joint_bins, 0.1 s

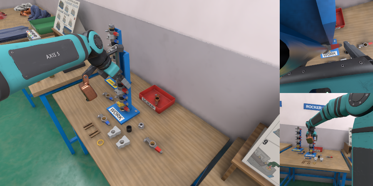R joints -42 5 99 -22 52 -135, 657 441 219, 50 5 -86, 11 -99 0, 110. Base. Camera 406 -83 633, 43 63 -65, 82 -57 0

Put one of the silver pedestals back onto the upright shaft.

125 123 133 126 129 132 255 128 128 128
